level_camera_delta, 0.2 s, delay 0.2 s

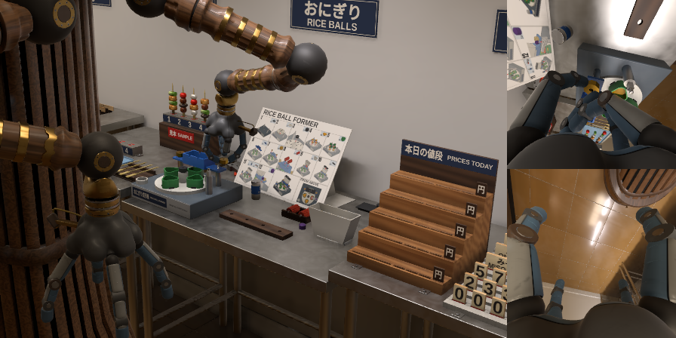R -262 642 1114, 0 100 0, 92 0 39, 195, tips 0 -110 179, 109 0 179, 0 109 179, -109 0 179. L -96 720 2198, -6 97 25, 22 25 -94, 0, tips 0 -34 116, 22 1 175, 0 7 145, -23 -1 175. Base. Camera 883, 0 33 95, 100 -1 0

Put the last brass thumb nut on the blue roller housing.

R500500500t500500500m500500500r500500500 L482501514500499500501t500500504i492499496m500506495r508500496 B500500500
